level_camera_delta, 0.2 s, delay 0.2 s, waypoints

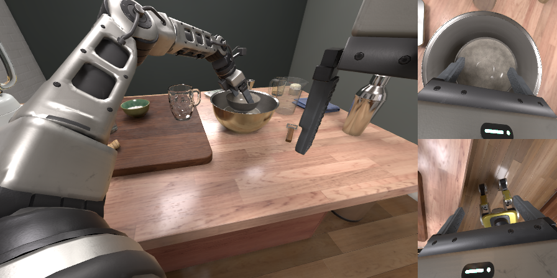R 144 98 103, 0 100 0, 72 0 -70, 110. L 129 227 626, 54 81 23, 39 0 -92, 96. Camera 359, 0 56 83, 100 0 0

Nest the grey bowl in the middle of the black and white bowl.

R500500500 L500564500500501500502
